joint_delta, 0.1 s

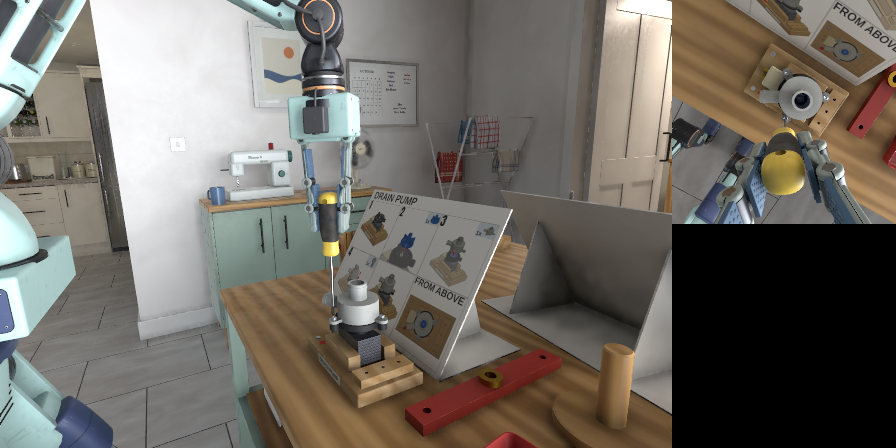R joints -8 26 -30 97 15 60 104, 507 -123 268, 0 1 -100, 76 -65 0, 31. Torso joints 369. Base. Camera 287 -657 374, 39 90 -20, 91 -40 -4

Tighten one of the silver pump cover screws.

R546488563503464494227491 B500500500
